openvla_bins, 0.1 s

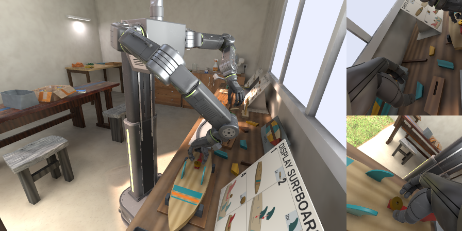R 101 181 694, 0 92 39, -84 -22 51, 34, tips 12 16 104, 20 63 105, 6 63 105, -8 34 56, -18 33 50. L 320 -65 914, -3 92 39, -41 -36 84, 30, tips 12 -17 104, 17 -60 105, 3 -61 105, -11 -61 102, -23 -63 92. Base. Camera 517, 2 -92 -39

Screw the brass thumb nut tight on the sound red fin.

128 129 128 129 89 112 109 128 128 128 128 128 128 128 128 128 128 128 128 128 128 128 128 128 128 128 128 128 96 128 128 128 128 128 128 128 128 128 128 128 128 128 128 128 128 128 128
